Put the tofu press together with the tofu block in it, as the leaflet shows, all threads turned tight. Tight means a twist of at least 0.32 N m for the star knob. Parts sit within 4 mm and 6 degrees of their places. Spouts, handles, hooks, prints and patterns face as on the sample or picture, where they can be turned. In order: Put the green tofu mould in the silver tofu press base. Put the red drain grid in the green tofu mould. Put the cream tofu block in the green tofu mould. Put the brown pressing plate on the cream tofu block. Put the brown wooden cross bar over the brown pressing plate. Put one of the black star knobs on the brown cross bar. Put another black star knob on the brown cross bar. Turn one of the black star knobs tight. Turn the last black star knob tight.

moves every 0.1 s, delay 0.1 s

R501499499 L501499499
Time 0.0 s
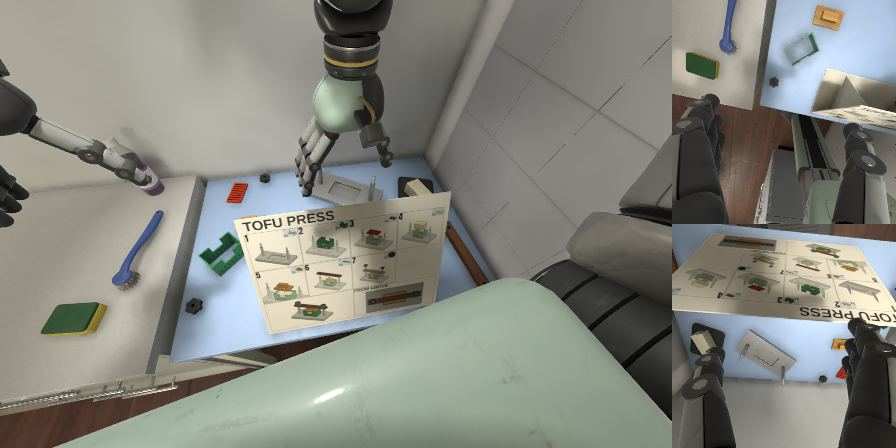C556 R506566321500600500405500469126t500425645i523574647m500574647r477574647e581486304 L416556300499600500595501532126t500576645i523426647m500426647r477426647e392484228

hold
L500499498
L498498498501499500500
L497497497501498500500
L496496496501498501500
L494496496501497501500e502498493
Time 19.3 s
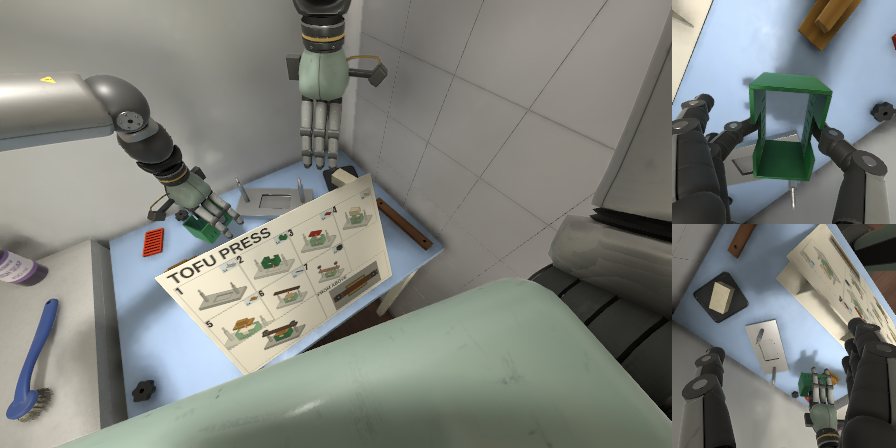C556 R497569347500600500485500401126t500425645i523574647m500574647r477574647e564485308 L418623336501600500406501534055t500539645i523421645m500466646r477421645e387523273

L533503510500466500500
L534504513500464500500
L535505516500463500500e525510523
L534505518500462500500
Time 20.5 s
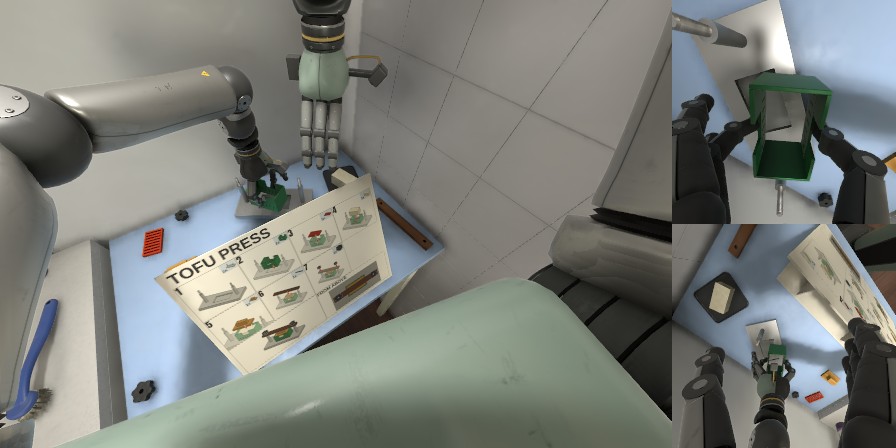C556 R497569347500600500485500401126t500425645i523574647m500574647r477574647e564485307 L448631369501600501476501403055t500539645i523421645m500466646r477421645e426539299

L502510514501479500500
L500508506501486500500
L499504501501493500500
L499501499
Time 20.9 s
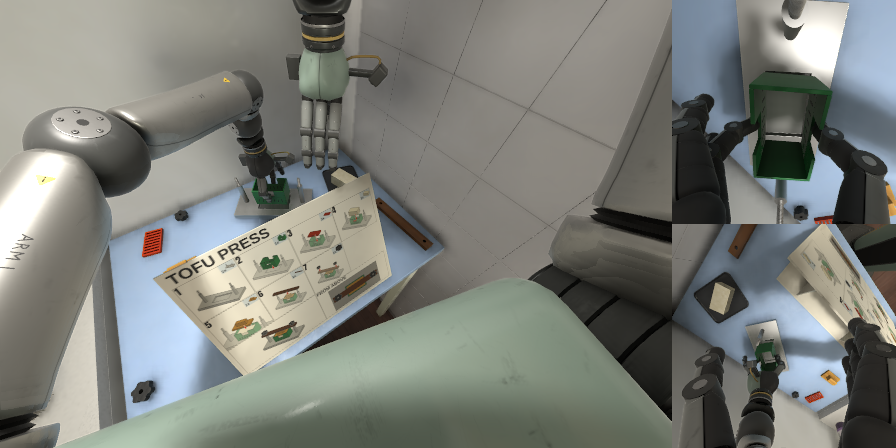C556 R497569347500600500485500401126t500425645i523574647m500574647r477574647e564485307 L449635373501600502499502400055t500539645i523421645m500466646r477421645e432545301

hold
hold
hold
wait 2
L499498496
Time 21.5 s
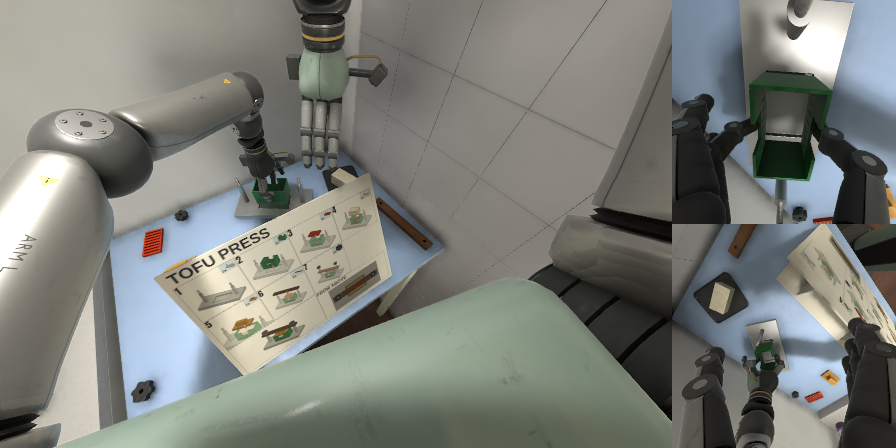C556 R497569347500600500485500401126t500425645i523574647m500574647r477574647e564485307 L449635374501600502499502400055t500539645i523421645m500466646r477421645e432545301

hold
hold
hold
L500504498
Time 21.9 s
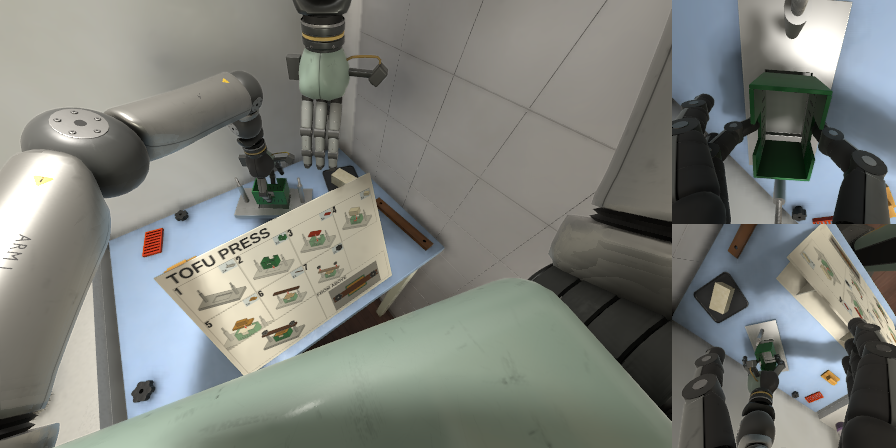C556 R497569347500600500485500401126t500425645i523574647m500574647r477574647e564485307 L449634373501600502499502400055t500539645i523421645m500466646r477421645e432545301

L499509498
L499511498500499500500
L499510498
L500510498500500500500
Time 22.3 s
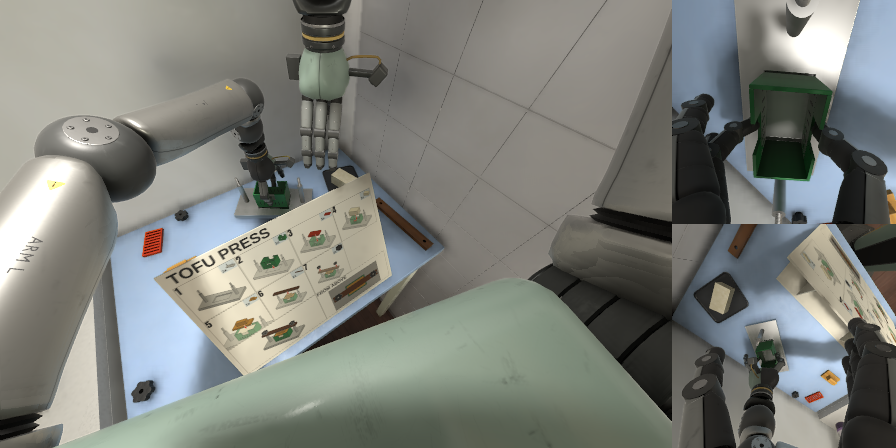C556 R497569347500600500485500401126t500425645i523574647m500574647r477574647e564485307 L448639373501600502500502400055t500539645i523421645m500466646r477421645e432548301

L500509498
L500504498
hold
hold
hold
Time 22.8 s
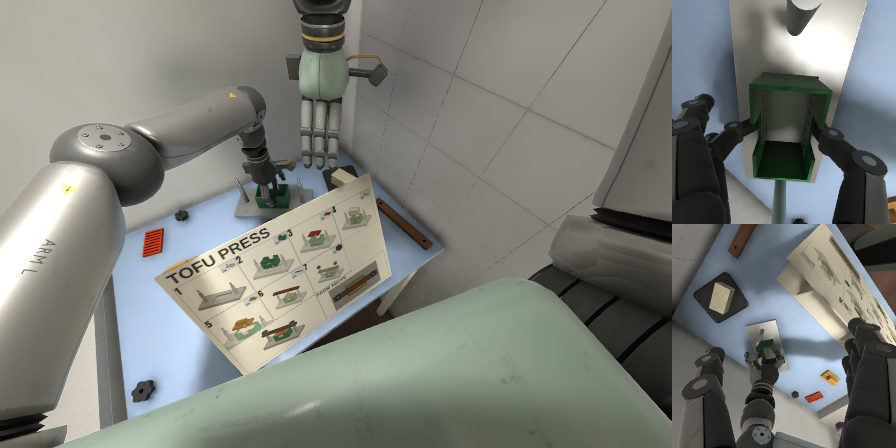C556 R497569347500600500485500401126t500425645i523574647m500574647r477574647e564485307 L448641374501600502499502400055t500539645i523421645m500466646r477421645e433549302

Lt500490499i500499500m500514498r500499500
Lt500500503i500493497m500501503r500493497
Lt500520504i500486492m500481504r500484491
Lt500532502i500486492m500469502r500484490
Lt500533498i500487491m500465498r500487491
Lt500523496i500487490m500475496r500488491
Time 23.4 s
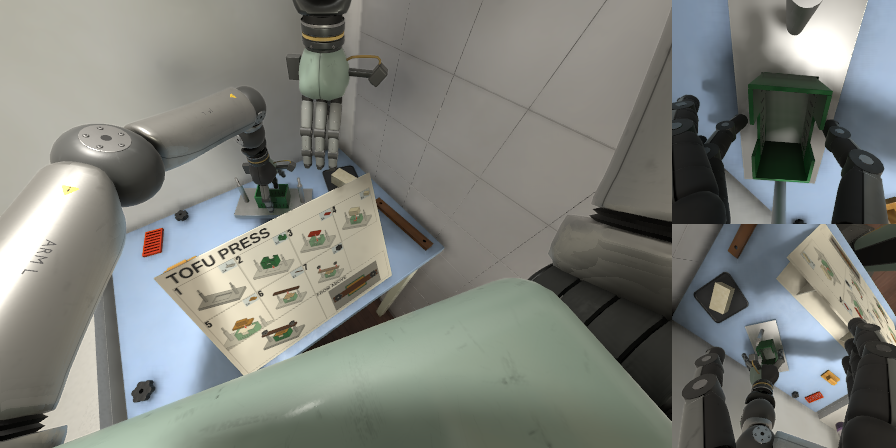C556 R497569347500600500485500401126t500425645i523574647m500574647r477574647e564485307 L448642374501600502499502400106t500564649i523407637m500440650r477406636e433549301

Lm500486496
Lt500504498m500494498
Lt500503499
L500494498t500499499m500503500
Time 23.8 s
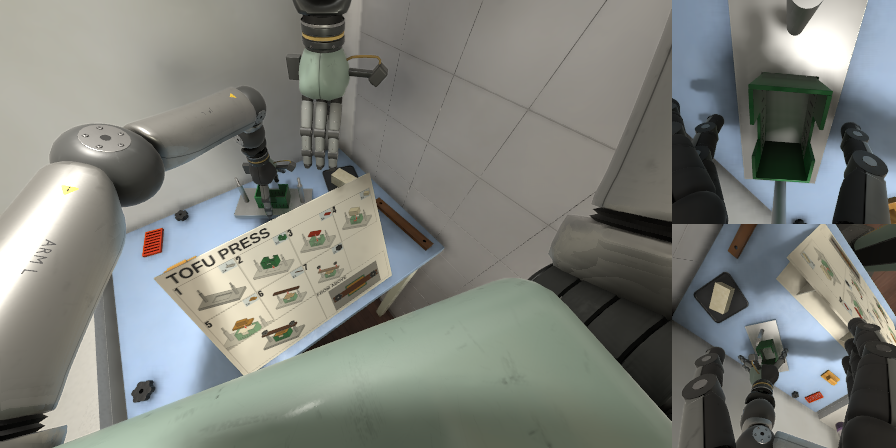C556 R497569347500600500485500401126t500425645i523574647m500574647r477574647e564485307 L448642374501600502499502400126t500573646i523398630m500426647r477398629e433549301

L500483498t500495499m500507500
L499472496500502500500t500491500m500510500
L497466493500505500500t500490500m500511500e493477497
L493468486501508501500t500490500m500511500e481469493
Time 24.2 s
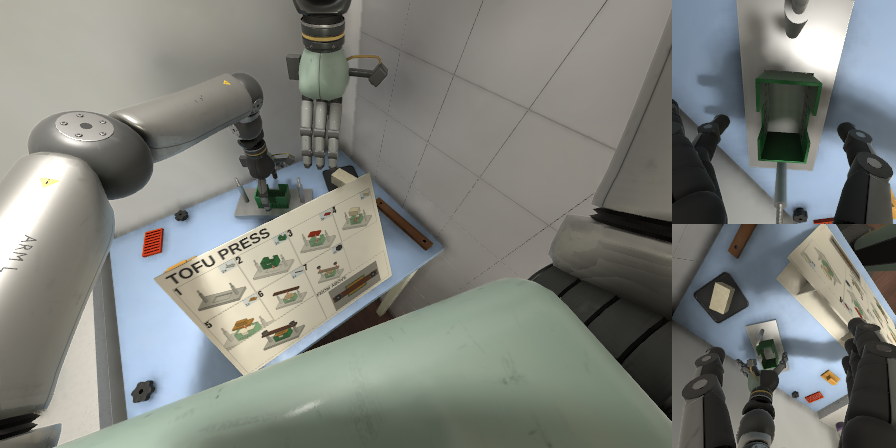C556 R497569347500600500485500401126t500425645i523574647m500574647r477574647e564485307 L448634373501600502497502400115t500568645i523398629m500435647r477398629e432546301

L488476475501509501500t500492500m500511500e466470488
L482487464501511501500t500493500m500511500e452479482
L478495456502514501500t500494500m500511500e446485477
L476501451502515501500t500494500m500511498e447489473
